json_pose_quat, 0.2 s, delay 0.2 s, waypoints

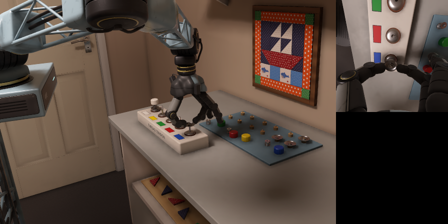R 603 18 81, 0 0 -100, 96 29 0, 25, tips 0 -28 158, 30 100 173, 0 21 160, -30 100 173. Base. Camera 351 -1066 541, 15 93 -35, 98 -19 -8
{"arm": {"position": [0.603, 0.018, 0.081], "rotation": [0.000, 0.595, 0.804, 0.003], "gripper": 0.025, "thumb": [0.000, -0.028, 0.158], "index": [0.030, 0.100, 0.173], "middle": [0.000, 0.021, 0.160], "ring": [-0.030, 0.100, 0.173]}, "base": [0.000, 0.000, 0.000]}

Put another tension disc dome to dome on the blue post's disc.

{"arm": {"position": [0.603, 0.018, 0.071], "gripper": 0.011, "thumb": [0.000, -0.027, 0.156], "index": [0.030, 0.100, 0.174], "middle": [0.000, 0.017, 0.158], "ring": [-0.030, 0.100, 0.174]}}
